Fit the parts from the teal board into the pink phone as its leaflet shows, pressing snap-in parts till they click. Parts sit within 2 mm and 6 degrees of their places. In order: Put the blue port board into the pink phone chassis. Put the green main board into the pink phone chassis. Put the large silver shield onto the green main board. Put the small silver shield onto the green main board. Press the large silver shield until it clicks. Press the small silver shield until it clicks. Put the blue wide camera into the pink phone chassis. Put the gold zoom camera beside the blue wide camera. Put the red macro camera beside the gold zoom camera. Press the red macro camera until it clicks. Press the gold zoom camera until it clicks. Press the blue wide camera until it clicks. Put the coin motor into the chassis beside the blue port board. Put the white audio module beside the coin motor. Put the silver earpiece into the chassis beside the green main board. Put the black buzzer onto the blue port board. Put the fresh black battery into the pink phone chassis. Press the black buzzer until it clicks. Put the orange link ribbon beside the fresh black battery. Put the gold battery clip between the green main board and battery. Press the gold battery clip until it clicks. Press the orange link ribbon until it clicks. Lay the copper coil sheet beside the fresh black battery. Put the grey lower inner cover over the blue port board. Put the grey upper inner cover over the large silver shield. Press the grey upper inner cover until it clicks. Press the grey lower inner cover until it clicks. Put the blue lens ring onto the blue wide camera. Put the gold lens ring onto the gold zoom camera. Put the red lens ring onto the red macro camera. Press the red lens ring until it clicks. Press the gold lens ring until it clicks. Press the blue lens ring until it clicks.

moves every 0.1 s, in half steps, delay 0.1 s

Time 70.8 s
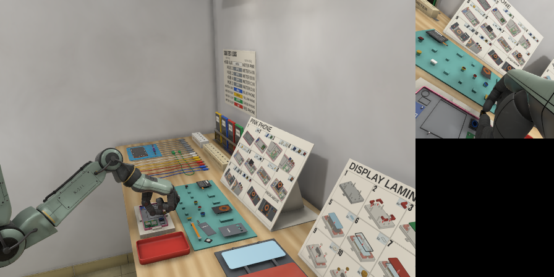C517 R458639503513599499597487520000t522543629i524569631m508553583r487549573e366613433

R497520490
R498512497
R500504500
hold
R500500500
hold
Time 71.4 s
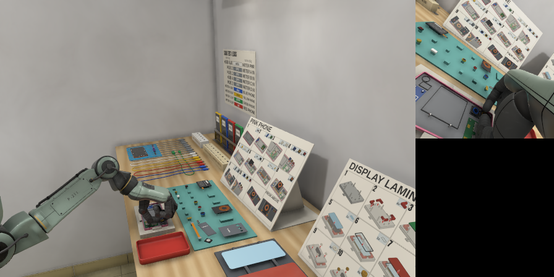C517 R456643500514599499597486519000t522543629i524569631m508553583r487549573e363612430

R500500500497502502500
R501500502493504504500
R502502503
Rt501502499i500498499m500500499
R499502498t500501500i500499500m500500499
Rt500499500i500501500m500500501
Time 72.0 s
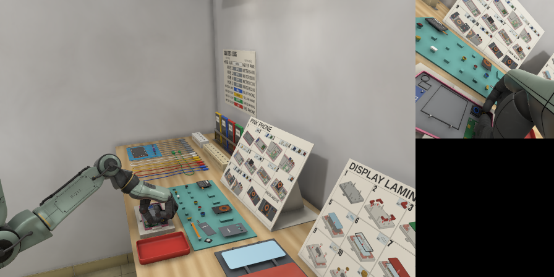C517 R456643500512599495598489518000t522543629i524569631m508553583r487549573e365612431

Rm500500501
Rt500498500i500502500
hold
R500500500t500498500
R500496500
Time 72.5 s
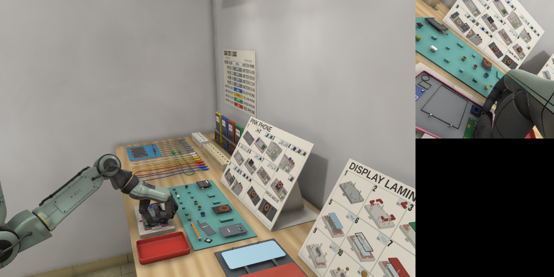C517 R456644500512599495598489518001t522542629i524570631m508553583r487549573e364612431

R500490500
R502484499t500501500i500501500m500500502r500500502
R501482497m500500504r500499504
R501480495i500500499m500500504r500499505
R501482495m500500504
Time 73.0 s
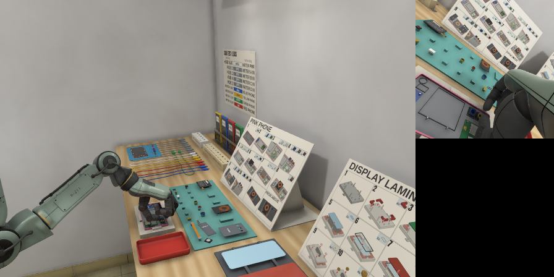C517 R456641500512599495598489518002t522541629i524572631m508552585r487549576e365612432

R501488497r500500502
hold
R500500500r500500501
hold
R500502500500498500500t501499500i500501500
R501504502502490503500
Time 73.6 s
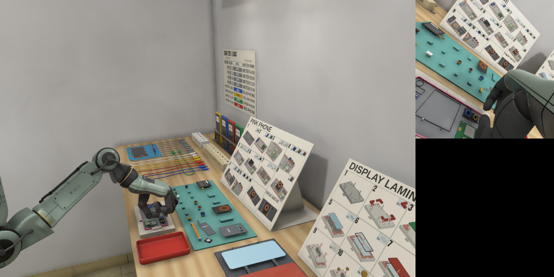C517 R456638499512599495598489518001t522541629i524571631m508552589r487548580e365613432

R501510502502480508500
R501512502502476508500
R500512504504474507500
R500512504505476509500
R501512502503478510500
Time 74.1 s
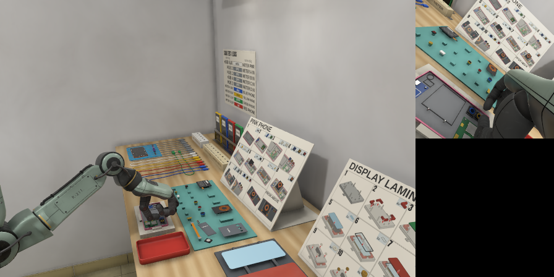C517 R456641500507600499593494535003t523541629i524572631m508552589r487548580e364612432

R501512502501486506500
R500512500
hold
R500502500
hold
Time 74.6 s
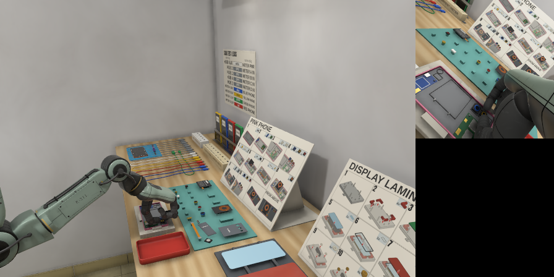C517 R456644500502600501589497545003t523541629i524572631m508552589r487548580e364612433

Rt499504499i500497500
Rt499506499i500495500
hold
Rt500499500i500495500
Rt501500499i500499499
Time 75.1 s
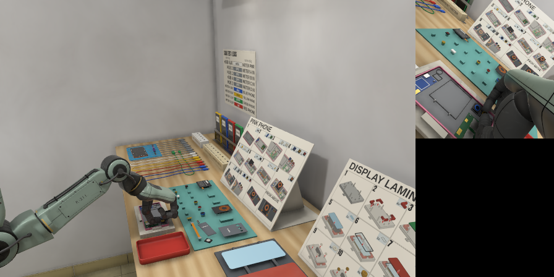C517 R456644500503600501589497545000t521544629i524569631m508552589r487548580e364612432

Rt501502498i500498498m500500497r500500497
R497502499500494500500t501504498m500500496r500500496
R497500499500484500500i501498499
R497500499500484500500m500500496r500500497
R500500500500492500500m500500496r500500497
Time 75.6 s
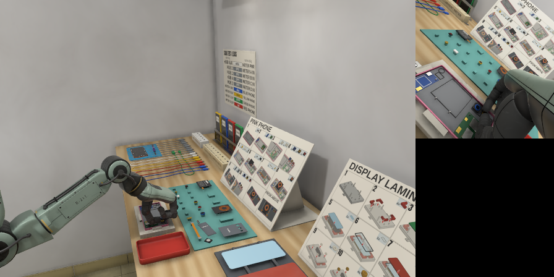C517 R456644500503600501587497550000t522543628i524569630m508553586r487548576e364612432

Rt500501499i500498499m500500499r500500499
Rt499500500i499500500m500500503r500500502
Rt500499500m500500503
Rt500499500i500501500
Rt500498500i500502500
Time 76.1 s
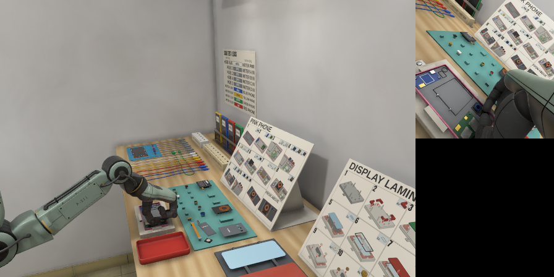C517 R456644500502600501585497553000t522543628i524569631m508552585r487548576e364612433

Rt500498500
Ri500502500
hold
R500498500
R500494500
R500486500m500500502r500500501
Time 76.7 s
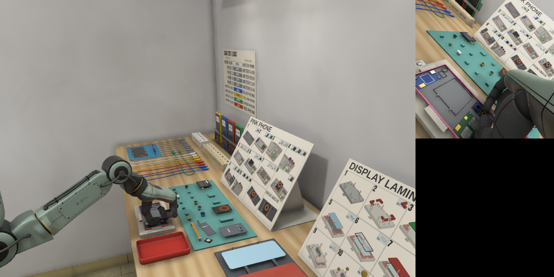C517 R456643500502600501585497553002t522541628i524572631m508553585r487548576e364612433

R501480497m500500503r500500502
R502476496r500500503
R504476495m500500502
R504482495
R501492497
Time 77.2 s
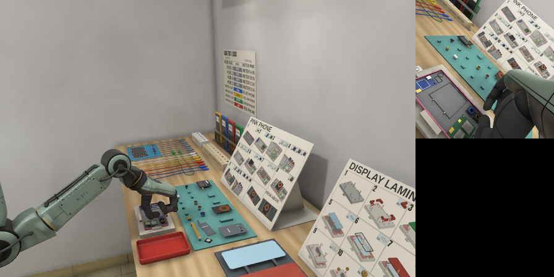C517 R457638500503600502585497553002t522541628i524572631m508552589r487548579e365613434

hold
hold
hold
R499510503500512500500
R498518504500524500500
R498522504500530500500
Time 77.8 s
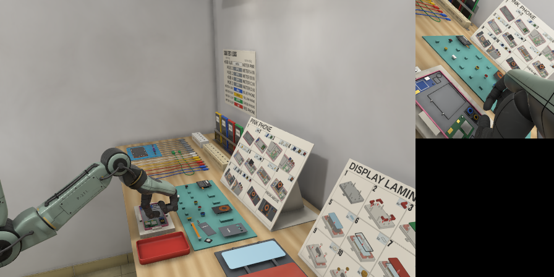C517 R456638500502600501587497550002t522541628i524572631m508552589r487548579e366613434

R498520504500528500500
R498516504500516500500
R498514501500506500500
R500508500
hold
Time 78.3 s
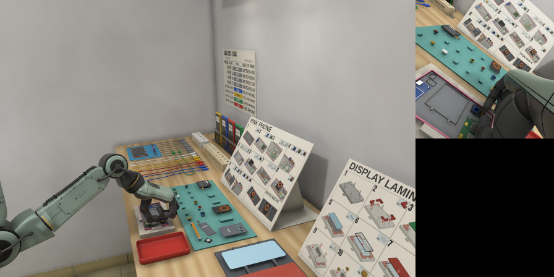C517 R456643500502600501595497532002t522541628i524572631m508552589r487548579e365613433

hold
Rt500503500i500497500
Rt500505500i500495500
Ri500495500
Rt500504500i500495500
Rt500503500i501495500
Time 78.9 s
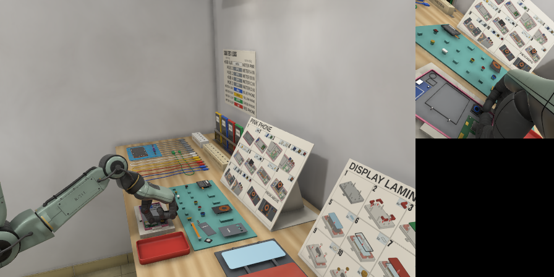C517 R456643500502600501595497532000t522545628i525567631m508552589r487548579e365613433

Rt500503500
R500500500500508500500t500503500
R500500500500522500500t500500499
R498500501500522500500t500502498i500496498m500500497r500500498
R498500501499512498500m500500496r500500496
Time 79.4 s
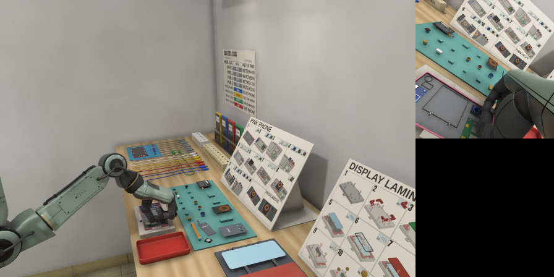C517 R456643500503600501597497522000t522547628i525564631m508552589r487548579e365613433

Ri500498498m500500497r500500497
Rt501498500i500503500m500500501r500500501
Rt500494500i499508500m500500503r500500503
Rt500493501i499509501r500500503
Rm499500502r500500502
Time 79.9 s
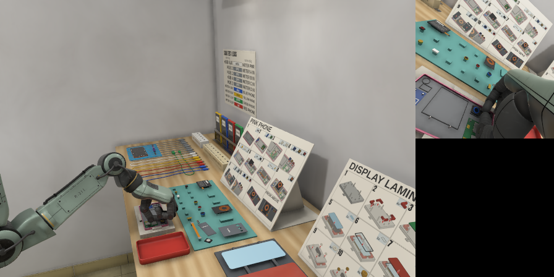C517 R456643500503600500598497519000t522544628i525568630m508552588r487548578e366613433

hold
Ri500501500m500500501
hold
R500498500
R500494500
R499486498501500502500
R500480496
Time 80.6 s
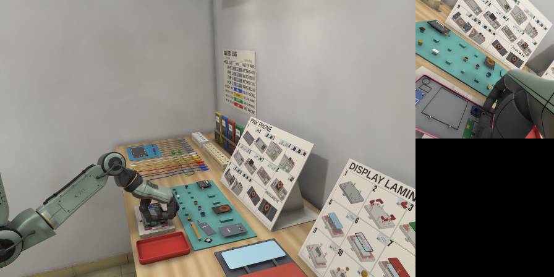C517 R456643500503600500598497520003t522540629i524572631m508552590r487548580e366613433

R501478495
R501476495
R501482495
R501492497
hold
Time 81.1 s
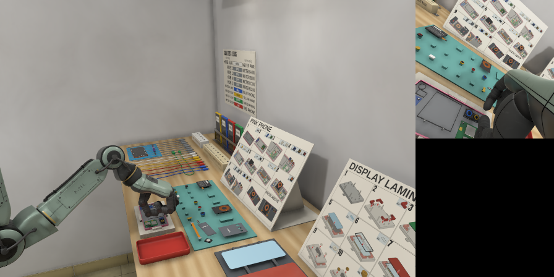C517 R456637499503600501598497519003t522540629i524572631m508552590r487548580e367613434

hold
R504500514
R507498531
R513498548
R514500562500498500500
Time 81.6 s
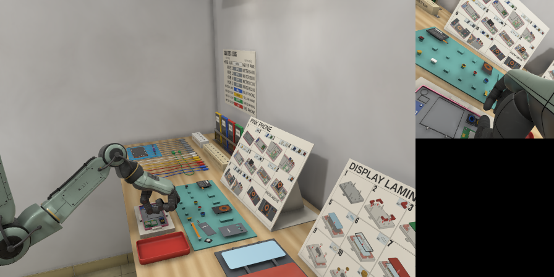C517 R457637504503600501598497519003t522540629i524572631m508552590r487548580e369613436

R517500579
R520500588
R523498596500498500500
R522498599
R522498599
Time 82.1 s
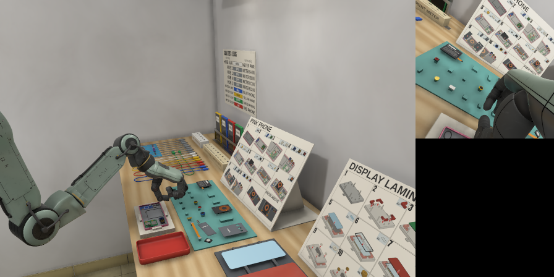C517 R462637527503600500598498521003t522540629i524572631m508552590r487548580e381611451

R522500599502498499500
R522500599
R523500596502498499500
R519502586
R517506576502498499500
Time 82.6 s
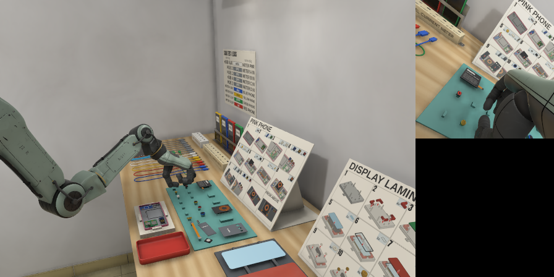C517 R468637554503600500597498522003t522540629i524572631m508552590r487548580e392603472

R514510562
R512512547
R507516531
R503518517
R501512506
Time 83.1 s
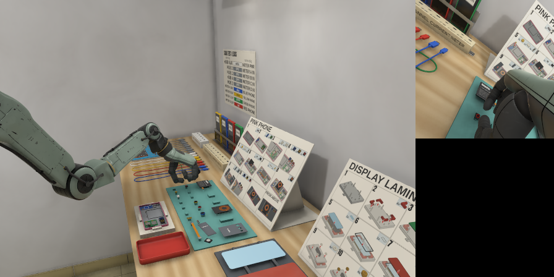C517 R471641568503600500597498523003t522540629i524572631m508552590r487548580e397596484

hold
hold
hold
R502508499
R502514499
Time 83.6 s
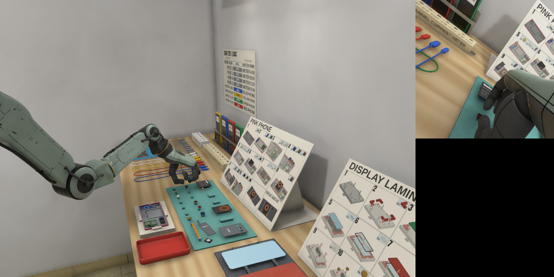C517 R472642569503600500597497523003t522540629i524572631m508552590r487548580e397596484

R501516497
R499514498
hold
hold
Rt500502500i500498500
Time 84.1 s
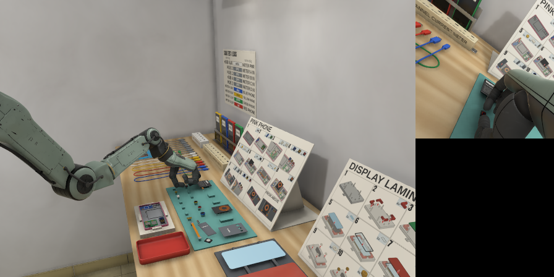C517 R472645568503600500597497523003t522540629i524572631m508552590r487548580e397596483

R500500500t500506500i500495500
Ri500495500
Ri500494500
Rt500499499i500498499
Rt501501498i501497497m500500498r500500498
R500500500i501498498m500500496r500500496
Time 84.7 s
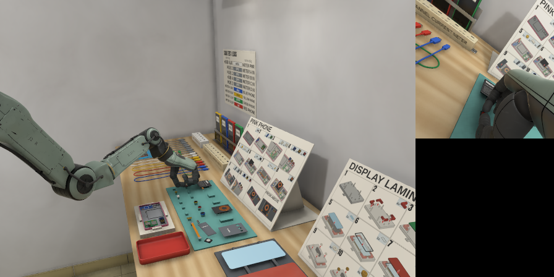C517 R472645568503600500597497523000t522544629i524568632m508552590r487548580e397596483

R500496500t500504499i500497499
R500490500m500500496r500500497
R500484500m500500497r500501497
R500482500
R500488500
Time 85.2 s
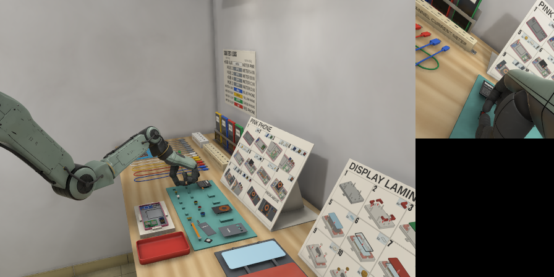C517 R472643568503600500597497523000t522544629i524568631m508553584r487549575e397596484

hold
hold
R499490491
R498480480
R492482463502500499500
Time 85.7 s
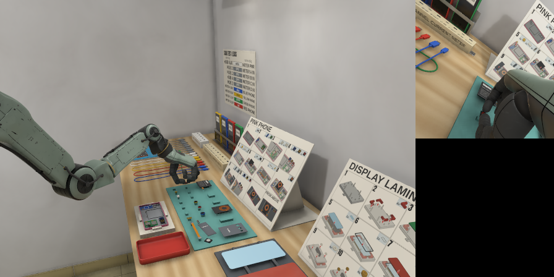C517 R472641568503600501597497523000t522544629i524568631m508553583r487549573e397596483

R487486447
R486490429501500497500
R483494417
R482500408501502497500
R481500406501502497500
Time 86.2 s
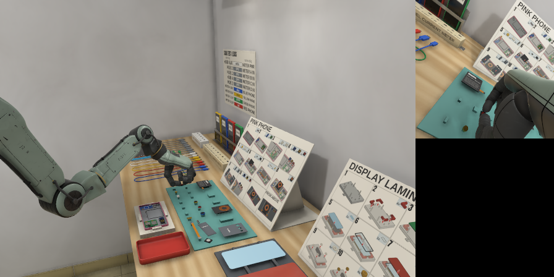C517 R468637552505600502597495523000t522544629i524568631m508553583r487549573e391604470

R480500405501502497500
R480502405501502497500
R481502402
R482502404501500497500
R481504406501502497500
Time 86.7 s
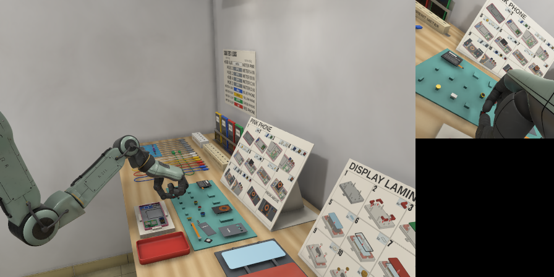C517 R463636526508600504597491521000t522544629i524568631m508553583r487549573e379611449

R482504411501502497500
R484508419
R487512431499502498500
R489516446499502498500
R491520458
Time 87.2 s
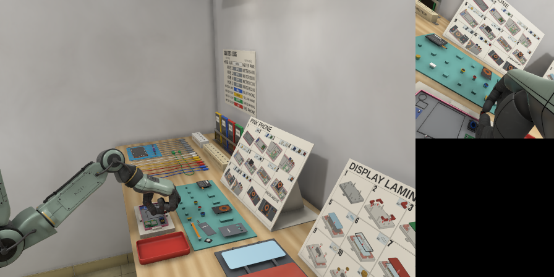C517 R458638502510599505597489520000t522544629i524568631m508553583r487549573e365613433

R495522475499500498500
R497520490
hold
hold
R500500500
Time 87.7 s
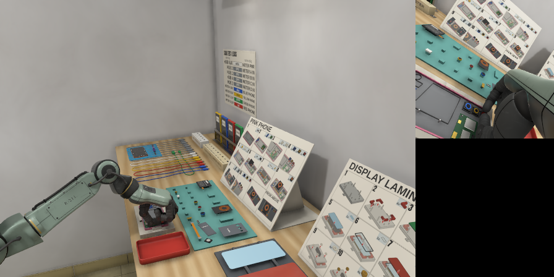C517 R457643496512599505597488520000t522544629i524568631m508553583r487549573e360612428

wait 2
R502502499
R503504501501500502500
hold
R500504500t501502499i501498499m500500499
Rt500501500i500499500
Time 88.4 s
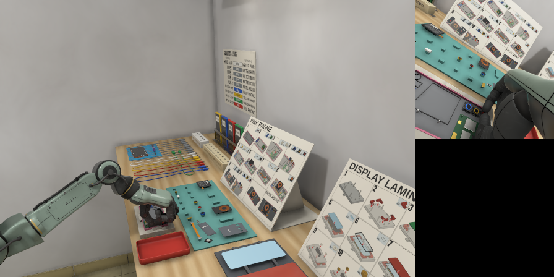C517 R457643496511599505597488520000t522544629i524568632m508553583r487549573e360612428

Rt500499500i500501500m500500501
Rm500500501
Rt500498500i500502500
hold
hold
R500496500
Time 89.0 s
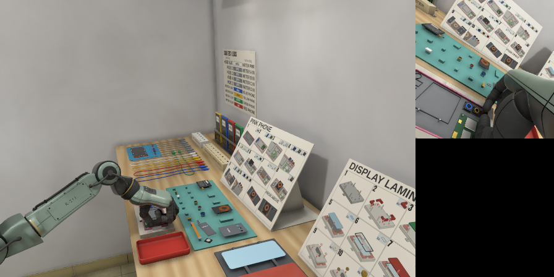C517 R457644496511599505597488520000t522542629i525569631m508553583r487549573e360612428

R500490500i499501500
R502480499t500501500m500500502r500500502
R502472496m500500503r500499504
R501468495t500501499i500500499r500499505
R501472495m500500503
